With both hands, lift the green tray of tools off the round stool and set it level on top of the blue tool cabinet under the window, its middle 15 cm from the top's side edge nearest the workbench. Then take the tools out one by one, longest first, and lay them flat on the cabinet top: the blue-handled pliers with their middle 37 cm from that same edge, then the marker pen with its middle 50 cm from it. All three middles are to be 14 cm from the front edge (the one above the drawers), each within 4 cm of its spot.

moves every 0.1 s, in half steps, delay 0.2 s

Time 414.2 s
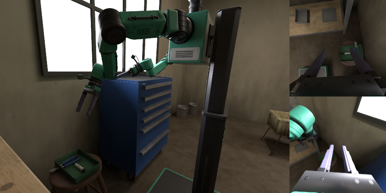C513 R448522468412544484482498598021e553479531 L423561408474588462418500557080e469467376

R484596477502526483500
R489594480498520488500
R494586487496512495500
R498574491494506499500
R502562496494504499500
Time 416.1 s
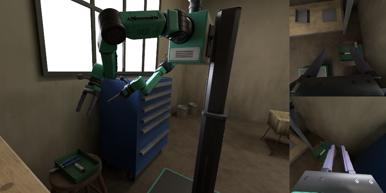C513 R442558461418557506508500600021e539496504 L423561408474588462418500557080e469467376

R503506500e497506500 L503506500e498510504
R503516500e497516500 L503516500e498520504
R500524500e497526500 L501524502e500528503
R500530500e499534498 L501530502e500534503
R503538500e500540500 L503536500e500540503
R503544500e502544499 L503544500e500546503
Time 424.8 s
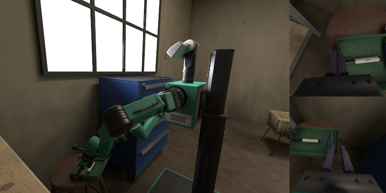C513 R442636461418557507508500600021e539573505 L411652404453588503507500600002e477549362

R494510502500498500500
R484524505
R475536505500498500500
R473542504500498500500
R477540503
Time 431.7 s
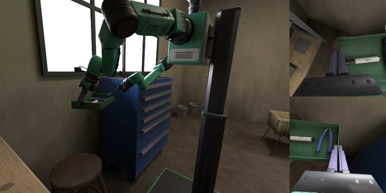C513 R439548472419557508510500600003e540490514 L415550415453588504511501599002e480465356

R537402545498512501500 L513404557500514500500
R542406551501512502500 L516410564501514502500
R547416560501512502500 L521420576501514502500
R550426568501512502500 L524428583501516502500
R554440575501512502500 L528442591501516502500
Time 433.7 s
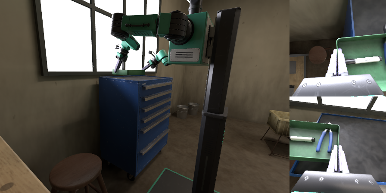C513 R491510550430557543553500585003e605464538 L445512509461589524554501584002e470455420

R541516575 L538518578503504503500
R530532556 L527534558
R517540530 L514542533
R508542509 L504544512
R503530497 L499534498
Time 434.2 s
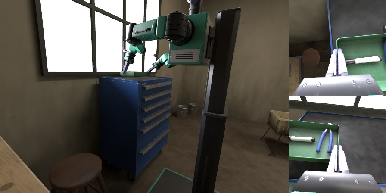C513 R503514572431557545555501584003e615462533 L455516532461589525556501583002e485459442

R502520493 L501520494
R503508495500498500500 L501508494
R503504495
R502502496497496497500
hold
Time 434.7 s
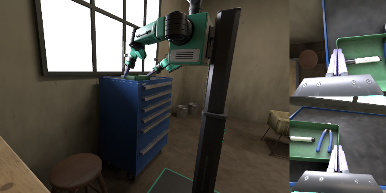C513 R504522573431556546556500583003e613463534 L456524534460588527556500583002e488463444

hold
R500502497499498498516 L501506494499500498516
hold
hold
hold
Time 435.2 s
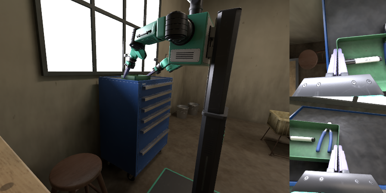C513 R504522573431556546556500583003e613463534 L456524534460588527556500583002e488463444

hold
hold
hold
hold
L500498497
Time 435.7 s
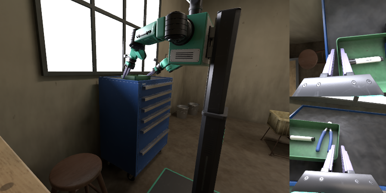C513 R504522573431557545555500584019e613463534 L456525534461588526557501582018e488464444

hold
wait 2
R502498496
L501498494
L501498492
hold
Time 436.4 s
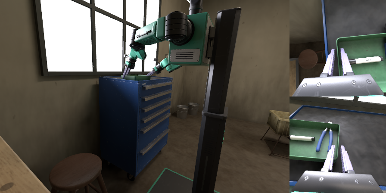C513 R504522573431557545555500584019e613463534 L456525534461588526557501582018e488464444

hold
R505482496 L502478493
R506466495500500500505 L505456493500500500504
R502452493499500498500 L508438491
R494448492496500495518 L508428488500500500512
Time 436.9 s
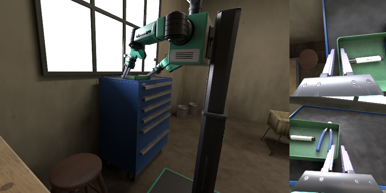C513 R504522573431557545555500584019e614463533 L456523534461588526557501582018e487463443

R472460494493500488500 L510418484e492454491
R448480496489500480514 L510412481500500500521
R436494498485498476500 L509412480
R436502498484498474507 L509416480499500498525
R443504497487500477500 L509422480
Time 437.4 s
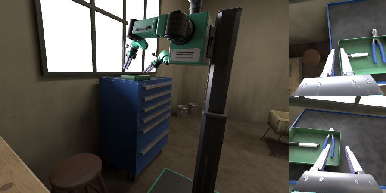C513 R499512573436565542555500584051e609462536 L458503531460588527557501582018e483452440

R453502497489500483500 L510432481
R465500495494500489500e441492510 L509446482
R473498496496500493500 L507460486
R486498499 L504476492
hold
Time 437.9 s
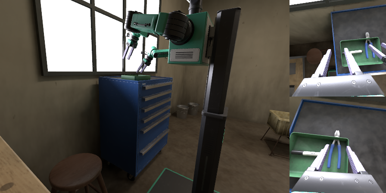C513 R484513573449580532554500584058e589461542 L460485527461588526557501582043e483444437

hold
hold
hold
hold
R501498494
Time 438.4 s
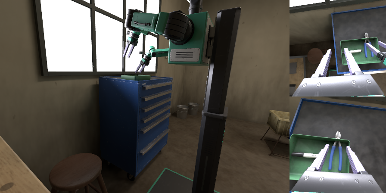C513 R482513573450581532554500584058e586461542 L460482526461588526557501582043e483443437

R499498493
hold
L502498496
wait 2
R505514496500502500500
R506532495500506500500
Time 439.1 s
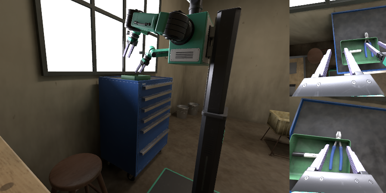C513 R482513572450581532554500584058e586461542 L460482526461588526557501582043e483443437

R502544496
R499546498
R497538500
R497526500
R499512498
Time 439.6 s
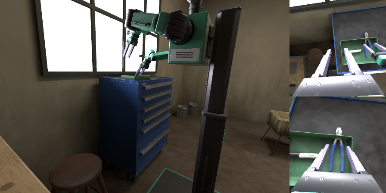C513 R482522572451581533556500583058e585464542 L460482526461588526557501582043e483443437

R500502497
hold
R502498496500500500460
R502498499500500500460
R502498499500500500460
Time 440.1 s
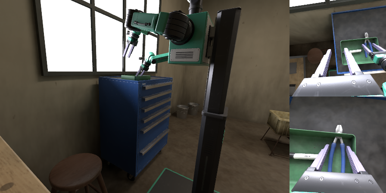C513 R482526573451581533556500583058e584465542 L460482526461588526557501582043e483443437

R500496497500500500460
R500496497500500500490
R500496497500500500490
R500496497500500500490
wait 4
R502486496
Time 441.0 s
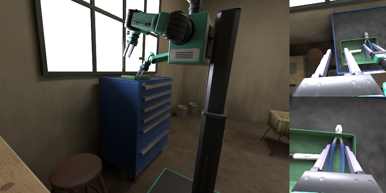C513 R482526573451581533556500583049e584465542 L460482526461588526557501582043e483443437

R502472496
R500458497
R502452496
R502450496
R500454497
R500472497
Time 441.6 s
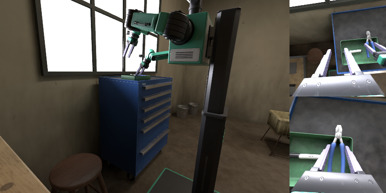C513 R482519573451581533556500583049e585463542 L460482526461588526557501582043e483443437

hold
hold
R517496512
R534496526501500502500
R547496539
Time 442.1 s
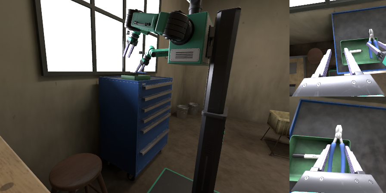C513 R482513573451581533556500583049e585461542 L460482526461588526557501582043e483443437

R556496547
R563494555
R567496559
R569500562
R565510558
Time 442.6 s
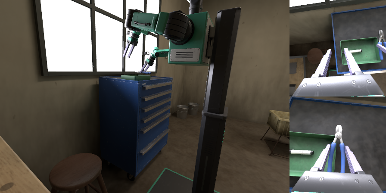C513 R495513584451581533556500583049e595461541 L461482526461588526557501582043e483443437

R548530543
R530548524
R512550508
R504542499
R502526496
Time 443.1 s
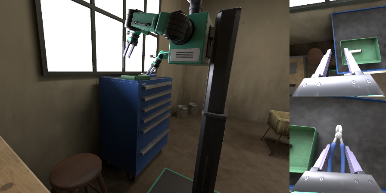C513 R509519598451581533556500583049e602462539 L461482526461588526557501582043e483443437

R501514494
R501506494
hold
hold
hold
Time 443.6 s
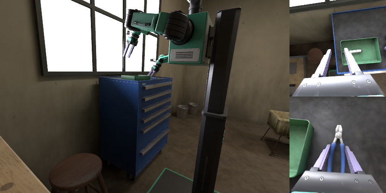C513 R509527598451581533556500583049e601463539 L460482526461588526557501582043e483443437

R502500496500500500517
hold
hold
hold
hold
hold
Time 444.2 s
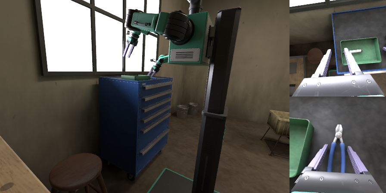C513 R509527598451581533556500583066e601463539 L460482526461588526557501582043e483443437

R500496497
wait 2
R503472495 L496496488500502500500
R506446492 L492492481500504500500
R505428483499506498500 L487490472502508499500
R496424470497514497496 L485488469502512499500
R478446451496528495500e484488505 L479488465500514500500
R461476436495542494493e457492514 L478488464500516500500
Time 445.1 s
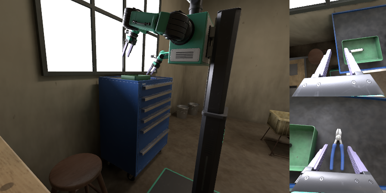C513 R510516596452581534559500581066e603461538 L458481523462588528560500580043e480442433

R458494436495550494500e440496518 L479488465500518500500
R462500441493550495496 L481490467500520500500
R466500445493550495500 L483486470500520500500
R467502447492550496495 L485488469500518500500
R468502448490552498500 L485488469500518500500
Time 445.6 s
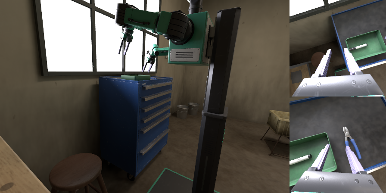C513 R500511581472585545585500552055e593460541 L452478514467588534572500569043e473443422

R468500448490550498496 L483488470499518498500e490498469
R468500448490550498500 L483488470499520498500e492498471
R468500448492550499496 L482488468500520500500e492500471
R468500448492550499500 L482490468500518500500
R467500447490550500500 L482488466500518500500
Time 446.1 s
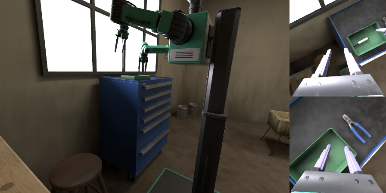C513 R491512568496589545600500508042e571459541 L448475507474588539584500555043e470443413

R466500445491550502500 L482486466500518500500
R464500444493548504496 L482486466500518500500
R466500445493542504500 L482488468500514500500
R468502448494536502500 L486490473500510500500
R472502453495528504500 L491492479500508500500
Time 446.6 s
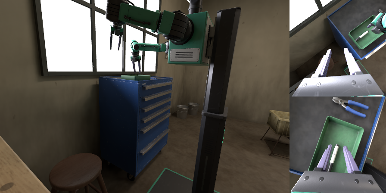C513 R481513554514593535593500463038e550460533 L442472499481588543592500540043e468444404

R478500461497520503500 L495494484
R489498478498512501500 L498494491
hold
hold
R503500500
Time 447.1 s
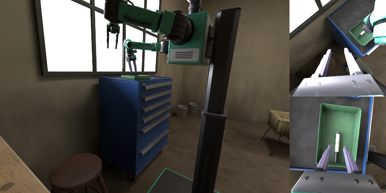C513 R475513545519594529583500445038e539460525 L440471494483588544593500536043e467444400

hold
L502498499500502500500
hold
R504498499 L503500497
R504498502
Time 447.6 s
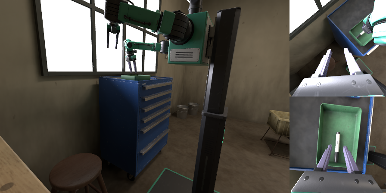C513 R475513545519594529584500445038e539461524 L440470495483588544594500535043e467444400

hold
hold
hold
R498516491500498500500e495498494
R496534488500496500500e492510491
R499544493e495518494
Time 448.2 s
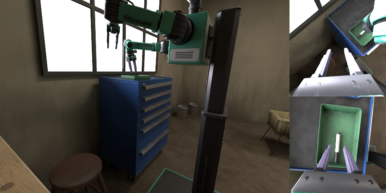C513 R475513545519594529584500445038e539461525 L440471495483588544594500535043e467444400

R503548497
R504542502
R504528502 L503496500
hold
R504502499
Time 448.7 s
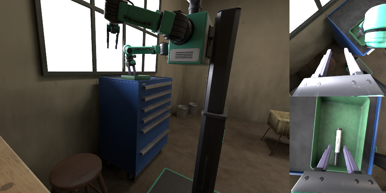C513 R474524544519594529584500446038e538464524 L440471495483588544594500535043e467444400

hold
R503498500500500500492
hold
hold
R503498497501500502492
